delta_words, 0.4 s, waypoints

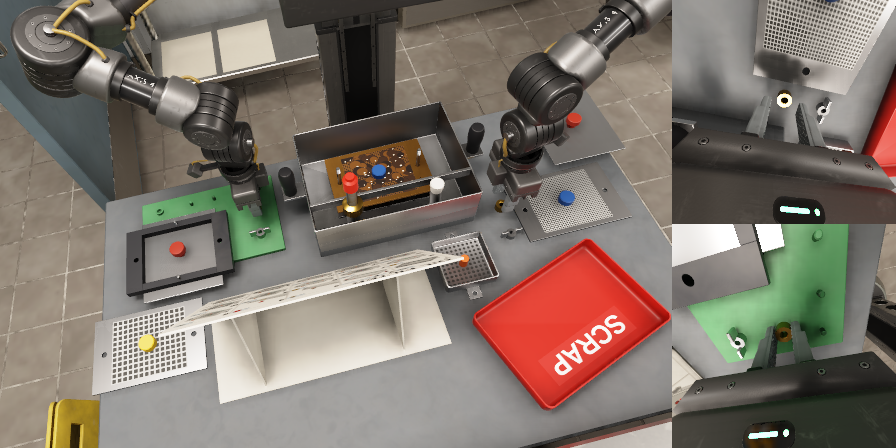R -244 841 546, 0 100 0, -22 0 98, 21. L 260 824 526, 0 100 0, 22 0 -98, 36. Base. Camera 865, -8 86 50, 100 9 0

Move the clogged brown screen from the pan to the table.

R right 0 tipaway 0 close 21 L left 35 up 81 away 11 tipaway 0 open 13 B500500500
